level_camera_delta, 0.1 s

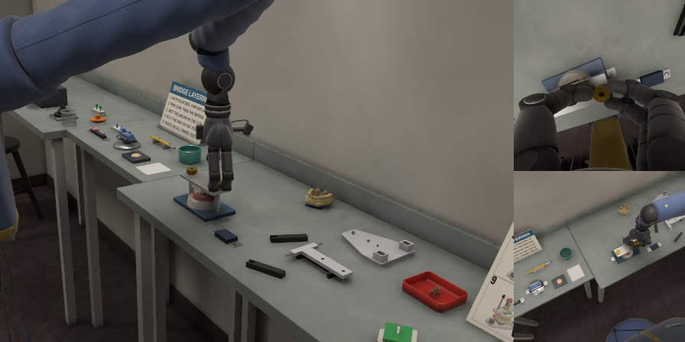R -76 516 1311, 1 100 0, 21 0 -98, 17, tips 0 -20 158, 15 19 159, -15 18 159. Camera 1413, 1 34 94, 100 -4 0

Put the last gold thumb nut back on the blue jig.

R500500500501547500485t500505499i500495498m500495498
